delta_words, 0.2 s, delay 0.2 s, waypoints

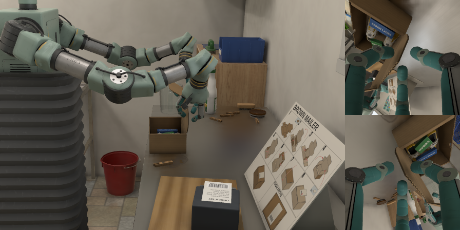R 73 436 1407, -12 87 48, -53 -46 71, 30, tips 0 -23 146, 20 11 147, -20 11 147. L 54 435 1706, -6 87 -49, 44 46 77, 30, tips 0 23 147, 20 -12 147, -20 -12 147. Base. Camera 1487, 1 30 95, 100 -2 0

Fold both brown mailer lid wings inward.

R down 1 away 2 tipaway 0 close 1i500500500m500500500 L down 1 tipaway 0 open 1t500501501i500500500m500500500 B500500500
